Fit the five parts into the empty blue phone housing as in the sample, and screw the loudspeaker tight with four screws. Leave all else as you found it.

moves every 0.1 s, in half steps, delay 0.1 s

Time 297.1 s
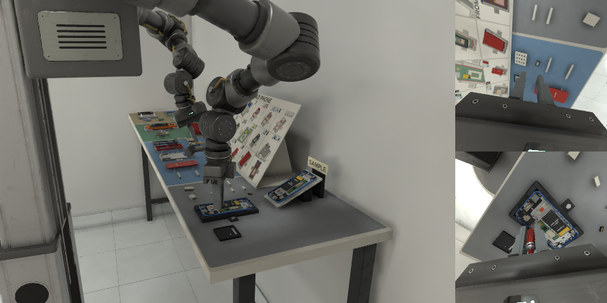C516 R497597454500600500502500600015e533494418 L480574535532594515410535475022e450480584

R500498500500418500500
R500500500500464500500
R498502499
R499504497500510500500
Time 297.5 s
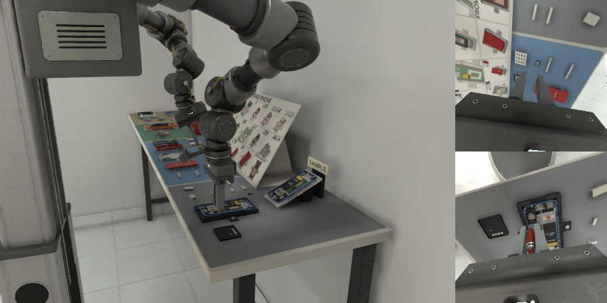C516 R497597454500600500466500594015e533491420 L480574535532594515410535475022e450480584

R498504499500552500500
R500504500500596500500
R500502500502622501500
R500504500502630501500
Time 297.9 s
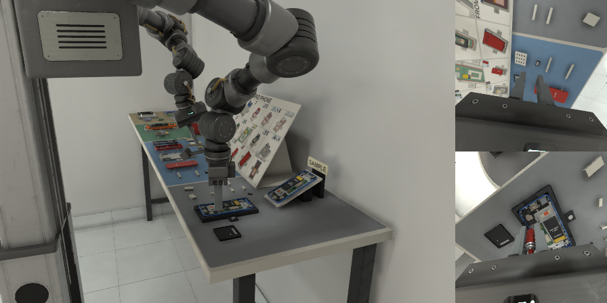C516 R496597454500600500517500598015e533496417 L480574535532594515410535475022e450480584

R500504500502632501500
R500504500500634500500e495532481
R500504500500634500500
R500504500500632500500
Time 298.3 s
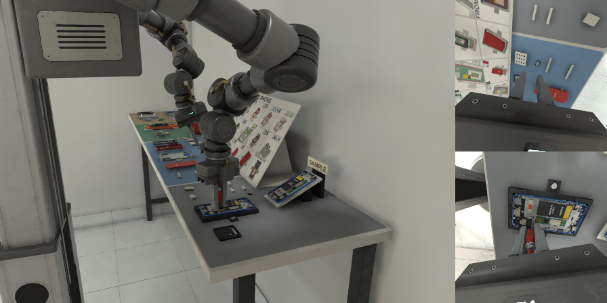C516 R496597454500600500588500548015e533502413 L480574535532594515410535475022e450480584

R500504500500632500500e496518488
R503504499500632500500e497510493
R503504499500632500500e500500500
R501504498501632498500e500502500
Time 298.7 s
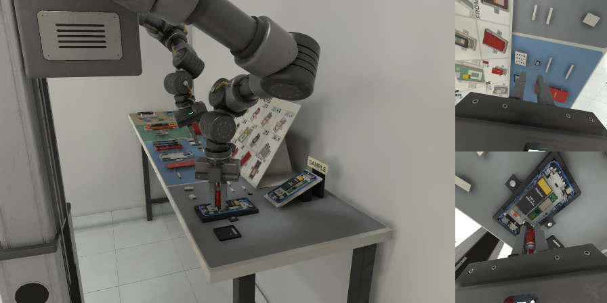C516 R496597454500600500593500462015e532504411 L480574535532594515410535474022e450480584

R501504498501632498500e499500502
R501504498500634500500e499500502
R503504499500634500500e498504499
R503504499500634500500e499500502
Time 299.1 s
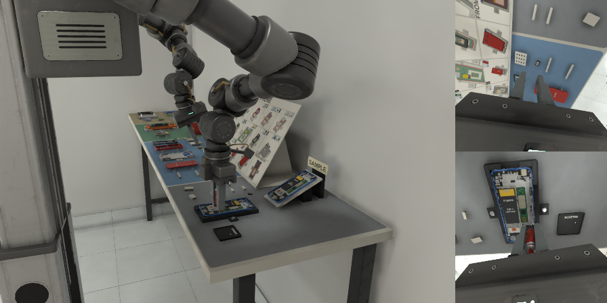C516 R496597454500600500529500404015e532504411 L480574535532594515410535474022e450480584

R501504498500634500500e498508496
R501504498500632500500e498504499
R501504498500634500500e498508496
R501504498500632500500e500500500
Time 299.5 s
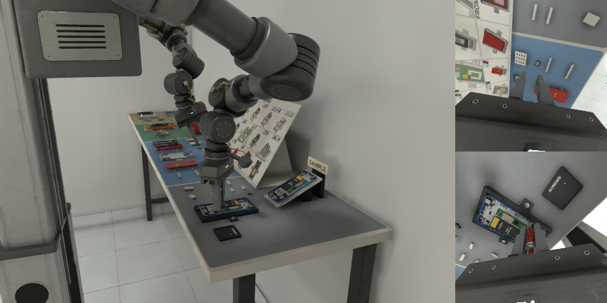C516 R496597454500600500444500417015e532505411 L480574535532594515410535475022e450480584

R501504498500634500500e500500500
R501504498500632500500e501502498
R501504498500632500500e500500500
R501504498500632500500e499504497
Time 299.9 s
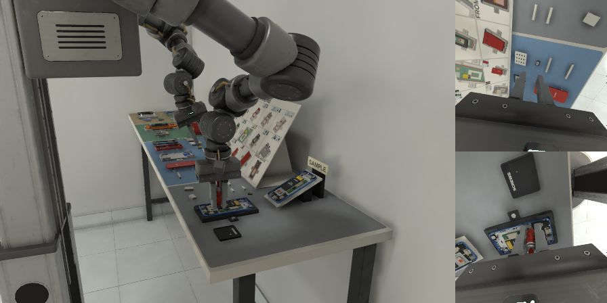C516 R496597454500600500400500492015e532505411 L480574535532594515410535475022e450480584

R501504498500634500500
R501504498500624500500e496518488
R501504498500582500500
R501504498500538500500
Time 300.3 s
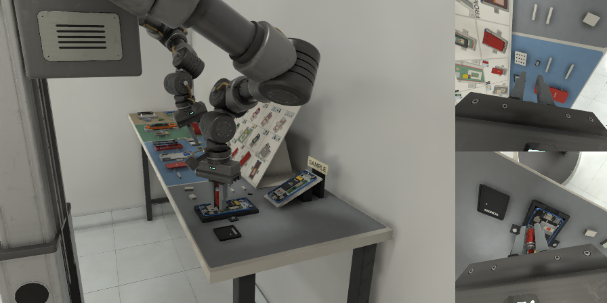C516 R496597454500600500423500564015e531507410 L480574535532594515410535475022e450480584

hold
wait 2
R501500498
R501496498500492500500
R501494498500450500500
